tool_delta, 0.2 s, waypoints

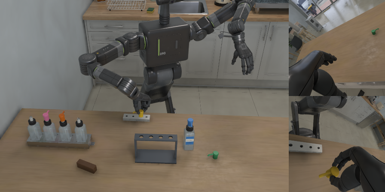R -40 980 1257, 1 99 -10, 65 7 76, 20, tips 16 29 124, 24 65 125, 6 63 125, -10 43 56, -22 42 51. L 504 827 1433, 0 100 0, -33 0 94, 96, tips 15 12 123, 21 -106 124, 4 -106 125, -13 -107 122, -28 -104 102. Base. Camera 2014, -1 57 82, 100 2 0

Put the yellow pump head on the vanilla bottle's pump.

R537448483505502540485t501518494i499492498m500491496r500500500l500500500 L500500500500500500500 B500500500
